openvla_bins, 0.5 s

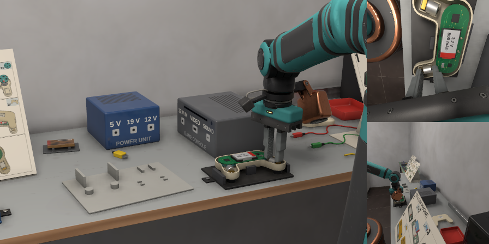R 206 74 1340, -1 94 33, -66 -25 71, 21. Camera 542, 1 -95 -32

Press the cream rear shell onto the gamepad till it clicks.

128 116 124 128 128 128 48
